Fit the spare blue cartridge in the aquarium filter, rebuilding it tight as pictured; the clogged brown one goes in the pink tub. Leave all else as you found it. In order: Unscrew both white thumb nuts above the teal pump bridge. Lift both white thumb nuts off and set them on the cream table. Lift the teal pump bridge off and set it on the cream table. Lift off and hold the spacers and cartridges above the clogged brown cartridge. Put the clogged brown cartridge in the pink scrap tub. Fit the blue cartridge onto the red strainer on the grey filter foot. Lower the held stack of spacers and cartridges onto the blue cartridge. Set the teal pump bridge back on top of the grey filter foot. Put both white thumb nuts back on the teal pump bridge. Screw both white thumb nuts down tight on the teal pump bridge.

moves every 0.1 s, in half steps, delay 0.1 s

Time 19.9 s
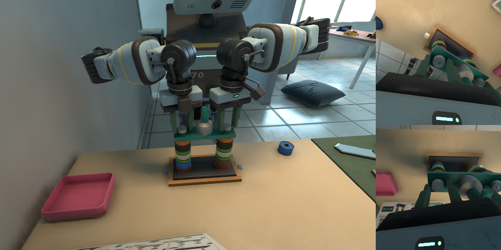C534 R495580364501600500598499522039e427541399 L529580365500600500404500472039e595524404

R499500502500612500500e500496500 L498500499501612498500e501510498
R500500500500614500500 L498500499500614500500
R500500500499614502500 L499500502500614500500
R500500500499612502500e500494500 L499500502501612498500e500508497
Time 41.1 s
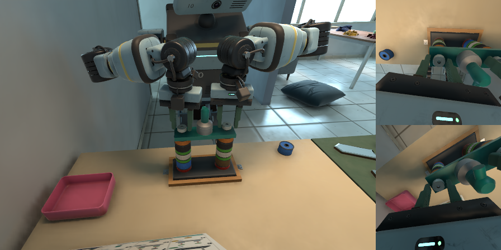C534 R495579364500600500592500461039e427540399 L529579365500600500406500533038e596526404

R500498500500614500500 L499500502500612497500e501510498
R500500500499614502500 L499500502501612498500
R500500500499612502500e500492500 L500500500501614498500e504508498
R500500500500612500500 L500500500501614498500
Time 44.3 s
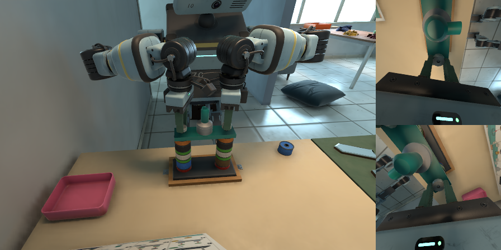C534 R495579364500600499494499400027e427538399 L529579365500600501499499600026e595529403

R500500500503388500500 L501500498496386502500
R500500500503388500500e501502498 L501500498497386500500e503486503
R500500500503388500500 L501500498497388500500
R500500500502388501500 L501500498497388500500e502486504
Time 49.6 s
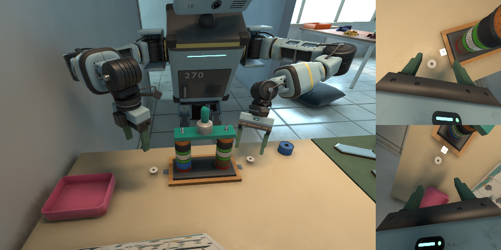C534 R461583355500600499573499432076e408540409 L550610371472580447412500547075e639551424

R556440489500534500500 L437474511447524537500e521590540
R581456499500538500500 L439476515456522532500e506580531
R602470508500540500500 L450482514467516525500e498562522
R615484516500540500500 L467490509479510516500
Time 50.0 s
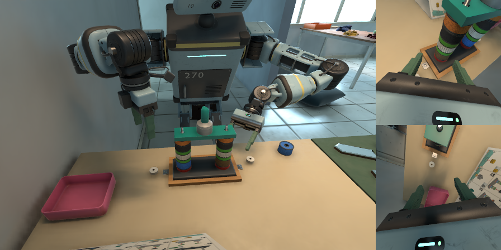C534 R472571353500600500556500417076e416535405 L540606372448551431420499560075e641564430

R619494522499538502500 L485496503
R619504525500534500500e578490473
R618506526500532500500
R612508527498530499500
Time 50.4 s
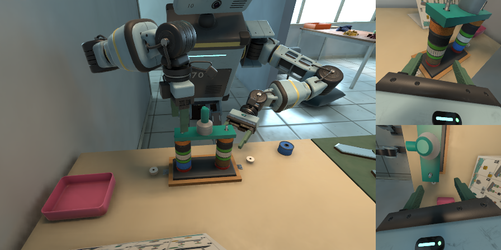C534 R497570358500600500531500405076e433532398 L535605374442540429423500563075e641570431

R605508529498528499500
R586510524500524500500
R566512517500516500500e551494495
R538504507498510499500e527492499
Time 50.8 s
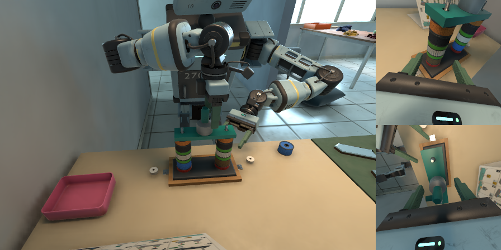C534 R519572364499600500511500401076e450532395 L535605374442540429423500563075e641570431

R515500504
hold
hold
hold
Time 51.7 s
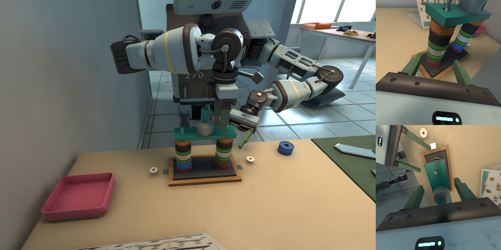C534 R524577366500600500506500400076e453535395 L535605374442541429423500563075e641570431

R500540500
R500532500
R500518500
hold
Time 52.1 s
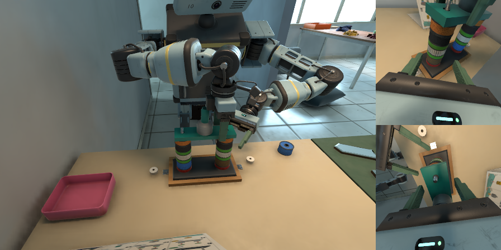C534 R524585366500600501506501400076e453539395 L535605374442541429423500563075e641570431

R500500500
R500500500500500500460
R500500500500500500460
R500500500500500500460
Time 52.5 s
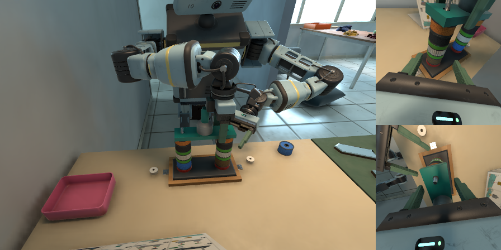C534 R524585366500600501506501400061e453539395 L535605374442541429423500563075e641570431

R500500500500500500460
R500500500500500500490
R500500500500500500490
R500500500500500500490
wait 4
R500488500
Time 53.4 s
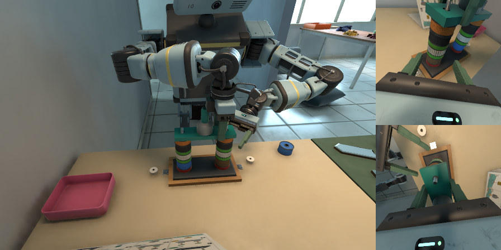C534 R524585366500600501506501400053e453539395 L535605374442541429423500563075e641570431

R500476500
R500462500
R500456500
R500454500
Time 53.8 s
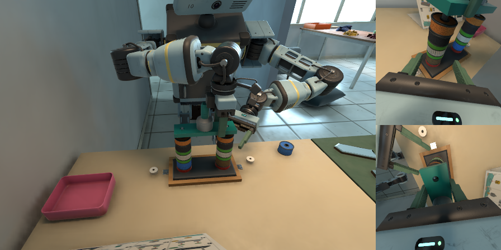C534 R524580366500600501506501400053e453536395 L535605374442541429423500563075e641570431

R500462500e502472504
R500480500e503480503
R500492500
hold
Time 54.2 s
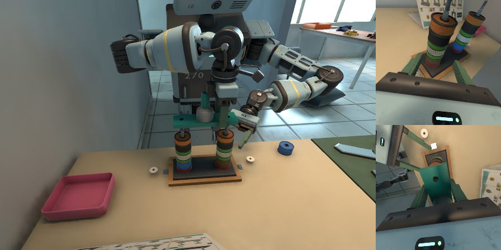C534 R524573366500600501506501400053e453532395 L535605374442541429423500563075e641570431

hold
R489494486499502502500 L493506484498500499496
R473488470499506502500 L487512466
R452490451499512502500 L480514458500498500496
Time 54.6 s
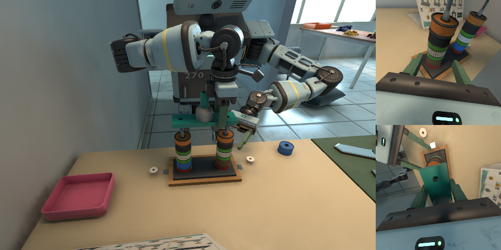C534 R523573364500600500505500400053e453532395 L534605371442540429423500563071e640570430

R438498440499516502500 L476512457
R431514433500516500500 L475508461500498500496
R432534435500516500500 L477502468e475494474
R435554440499516502500 L484500482500500500496e485492483
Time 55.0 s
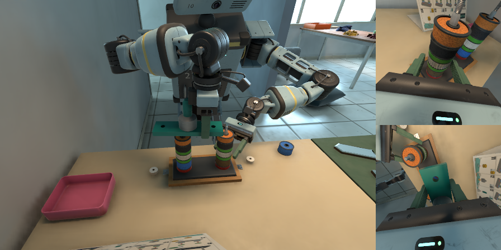C534 R510574350500600500494500400053e449533395 L529608363443540428422500562063e634572425

R440564446499514502500
R444574452499512502500 L500500500500500500496
R450578457499512502500
R453584462499512502500e492536501 L500500500500500500496
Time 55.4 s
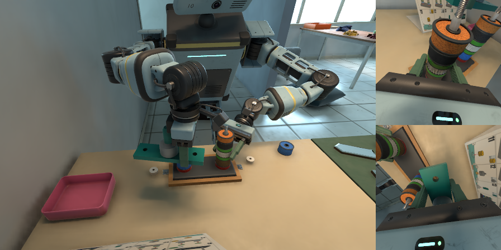C534 R497589339500600500484500401053e445540395 L528607361443540428422500562055e632571423

R455588466499512502500e497538500
R460590470500510500500e500544503 L501500498500500500496
R465590474500510500500e509544502
R472584480499510502500e510542503
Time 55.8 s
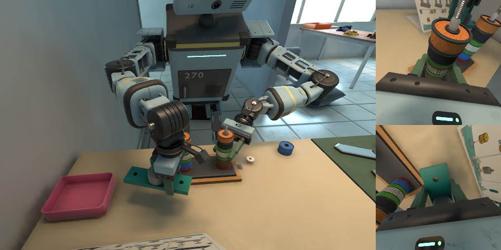C534 R488608331500600500476500403053e445549395 L528607361443540429422500563052e632571423

R479570485499508502500e514534501
R488556493
R495540496500502500500
R500532497
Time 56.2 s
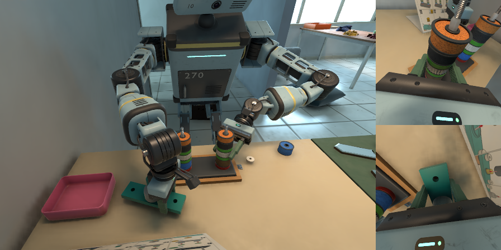C534 R484623328500600500471500404053e448558396 L528607361443540429422500563052e632571423

R500528500
R502516501
hold
hold
R500506500499500502523
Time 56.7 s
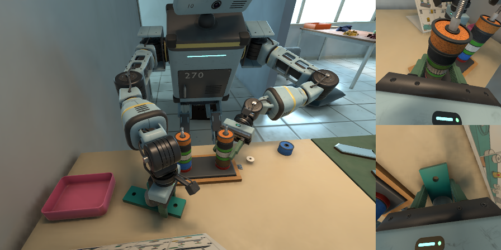C534 R484626328500600500471500404053e449560396 L528607361443540429422500563052e632571423

hold
hold
hold
R502496504 L501494498
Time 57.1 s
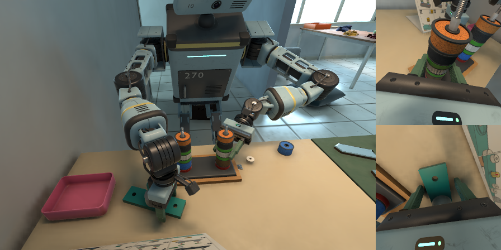C534 R484626327500600499470499404075e449559396 L528607361443540429422500563052e632571423

R502476504 L503484500
R501446498500500500500 L503468500
R501426498 L503452500
R509422505496506492500 L501440498
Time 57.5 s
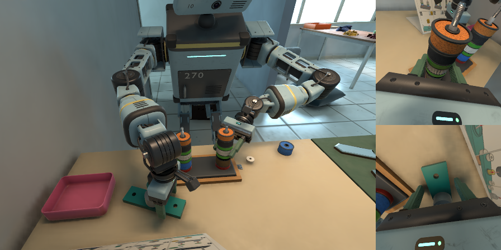C534 R484619328500600499471499404076e447555395 L528603361443540429422500563052e632567422

R520424514492518478500e434466508 L503434497
R524434522490524471500 L503430497
R525450523490520474500 L503428497e505446491
R522470518494512485500 L504428498e503444493
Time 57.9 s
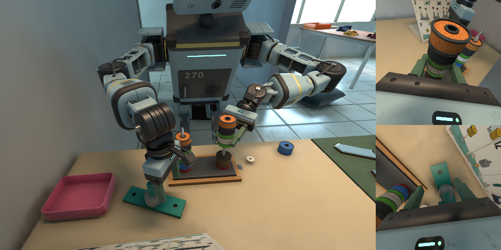C534 R488605331512599494461499408076e436550397 L528591361443540429422500563052e633561421

R512486507498504493500 L504430498
R504496501 L503436497498498499500
L501450498
L501468498
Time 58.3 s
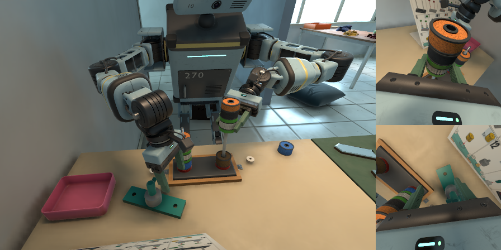C534 R490601333519598490456500410076e431550398 L528577361443540429422500563052e634550420

L500486500
hold
L499498502
hold
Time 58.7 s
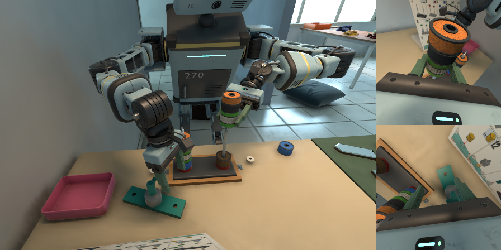C534 R490601333519598491456500410076e431550398 L528573361443540428422500562052e634547419

hold
hold
R511488506 L518496500
R524472515500496500500 L538492500
R541452528499494502500 L558488501502498501500e543484540
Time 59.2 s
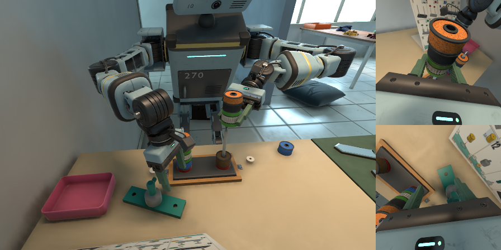C534 R492599334519598491456500410076e431549398 L531572361443540428422501562052e635547420

R554442538500494500500 L568488501502496501500e545482547
R562438553500496497500 L571488501500496500500e550486553
R568444565498500493500 L573490502500496500500e547488556
R569456577494506488500 L576490502500494500500e543490558
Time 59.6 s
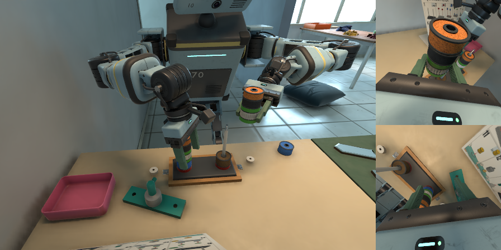C534 R503587344520598491460500409076e432544398 L545570361445540427420500560052e645544430

R570470582493510484500 L576490502500494500500e543490561
R566490587491514480500e477504507 L573494502500494500500e538492561
R562510589488520477500 L574496501500494500500
R551532580483524476500 L576496502500494500500
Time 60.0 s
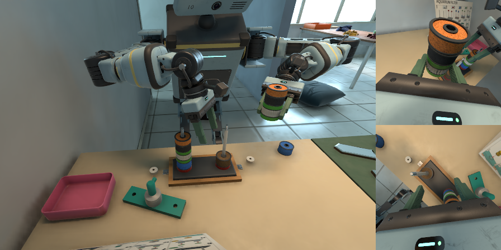C534 R518582362531593482452499413076e429543398 L561568362448540425418500557052e654542443

R539562570485524477500 L576504502500494500500
R522580549486524479500 L575502499500494500500
R509594528488522483500 L571500498
R498598509490516487500e485564516 L558500498500498500500
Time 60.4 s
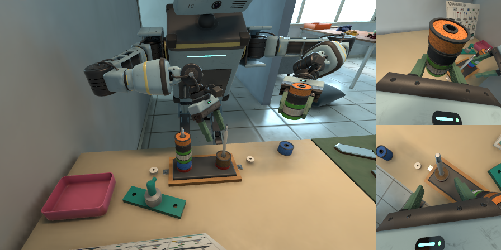C534 R524599376541584464435499424076e424556401 L580568363451540423416500554052e661542460

R491588495492512491500 L542500498500498500500
R488568490497508495500 L524500499500498500500
R491546492498504499500
R495522493498502499500
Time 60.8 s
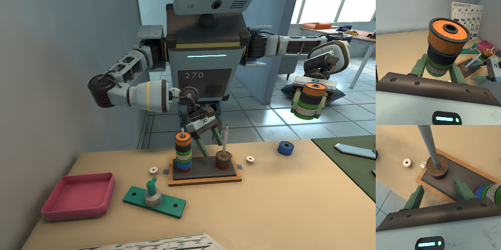C534 R523614374542581458430500429076e422566404 L585568363452540422415500553052e662542464

hold
R500500500
hold
hold
R510502488500502500496
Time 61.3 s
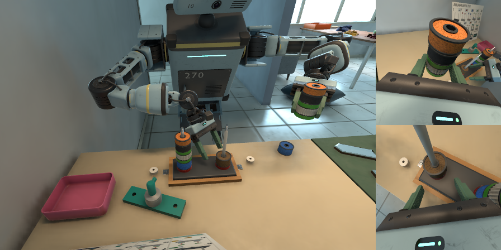C534 R523615374542580458430500429076e422566404 L585568363452540422415500553052e662542464

R521502474500504500500
R531502466500502500496
R532502464498502499500
R529500467498502499496
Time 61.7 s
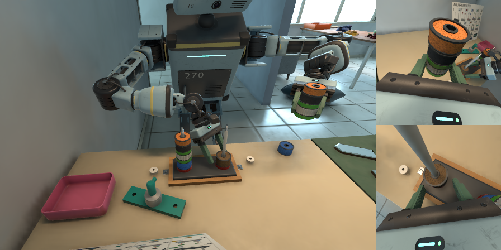C534 R528615368542580457429500430068e427567403 L585568363452540422415500553052e662542464

R523500475
R513500484500500500496
R505500494
R501498498500500500496
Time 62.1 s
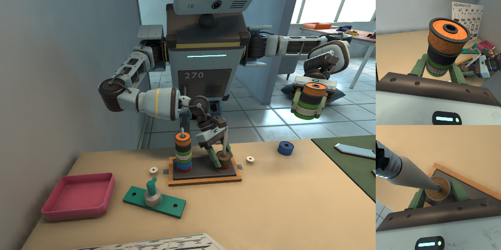C534 R532616364542580457428500431060e432567401 L585568363452540422415500553052e662542464

hold
R500500500500500500496
hold
R500500500500500500496
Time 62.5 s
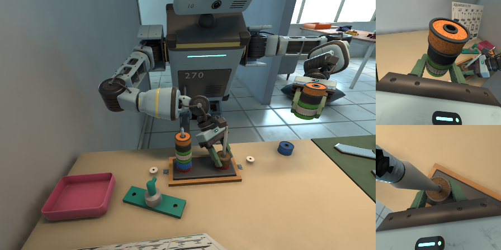C534 R532615364542580457428500431053e432567401 L585568363452540422415500553052e662542464

R500488500
R500472500e499478494
R500450500
R500434500
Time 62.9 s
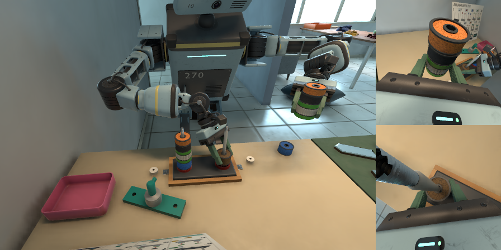C534 R532611364542580457428500431052e432565400 L585568363452540422415500553052e662542464

R501422498
R500414497
R501410498e502444491
R501412498
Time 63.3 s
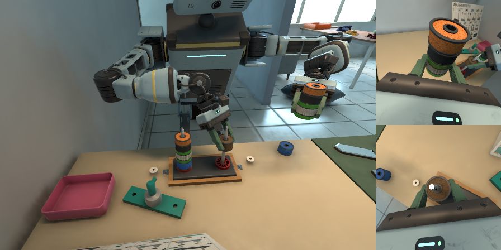C534 R532592364542580457428500430052e432554398 L585568363452540422415500553052e662542464

R500412497
R500416497
R503430497
R503452500
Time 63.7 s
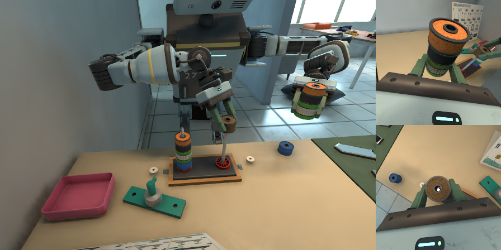C534 R532576364542580457428500430052e432546397 L585568363452540422415500553052e662542464

R500474500
hold
hold
hold
hold
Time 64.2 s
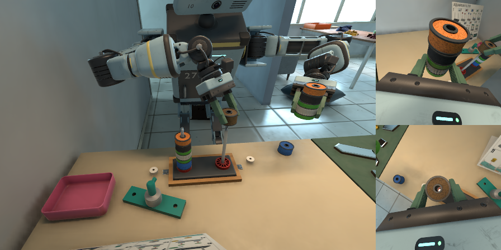C534 R532571364542580457428500430052e433543397 L585568363452540422415500553052e662542464

R482492490500510500500
R461484481500522500500e479484506
R434478470500536500500e471478510
R411478461500548500500e463482514
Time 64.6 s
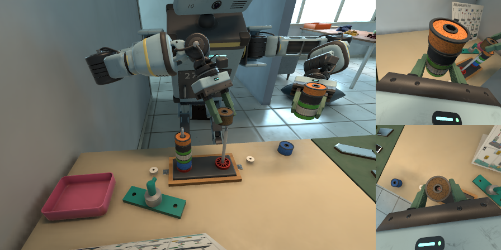C534 R526569361537580453421500439052e431541398 L585568363452540422415500553052e662543464

R395488458500556500500e455488517
R388504460500560500500e458496517
R387516465499562502500e461502517
R387526470499562502500e463508517
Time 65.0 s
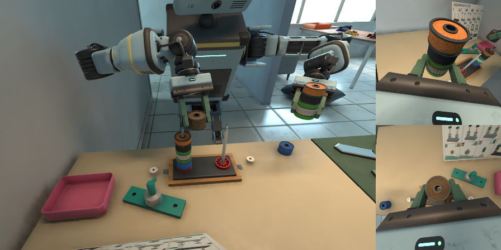C534 R501569351511580441402500482052e420539402 L585568363452540422415500553052e662542464

R388534473499560502500e466512516
R390542477500556500500e465516518
R393544480500552500500
R393548483499550502500
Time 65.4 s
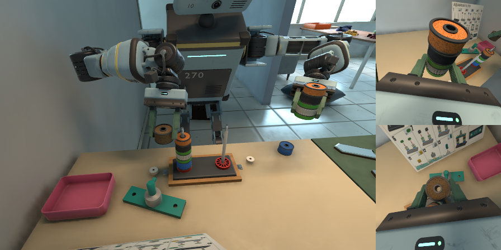C534 R480576346489580441402501520052e415541405 L585568363452540422415500553052e662542464

R396550485499546502500
R398552486502542501500
R396552488502540501500e470518522
R398550489499538502500e472516521
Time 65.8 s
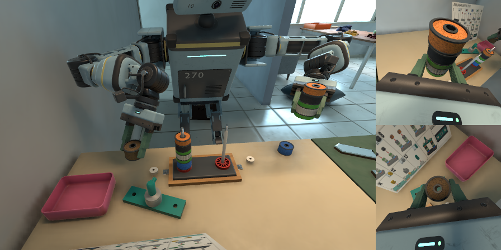C534 R457587342470580449414500551052e408547409 L585568363452540422415500553052e662542464

R398550489499536502500e470516524
R399550491500534500500
R403548493500530500500
R411542492500526500500
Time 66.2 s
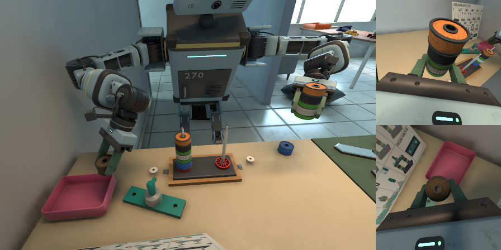C534 R433599339456580460433500574052e401552415 L585568363452540422415500553052e662543464

R430532494500518500500
R454520496499512502500
R477510500499506502500
R493504499
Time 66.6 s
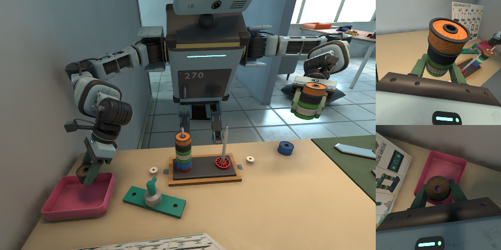C534 R422604338452580464441500580052e399554417 L585568363452540422415500553052e662542464

hold
hold
hold
R498506493500494500500
R494516485500488500500
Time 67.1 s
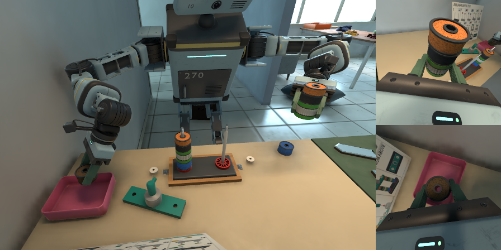C534 R422605337452580463439500579052e399555417 L585568363452540422415500553052e662542464

R490524477500484500500e497500503
R490530474500480500500
R491542480500484500500
R493554489500490500500
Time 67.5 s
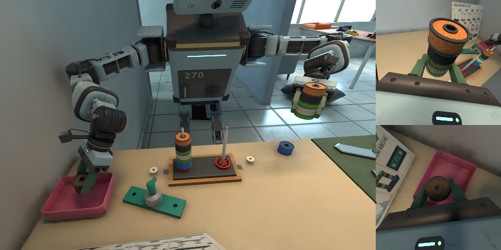C534 R420610333456580458431500572052e398555418 L585568363452540422415500553052e662542464

R499550494
R500544497
R500536500
R499528502
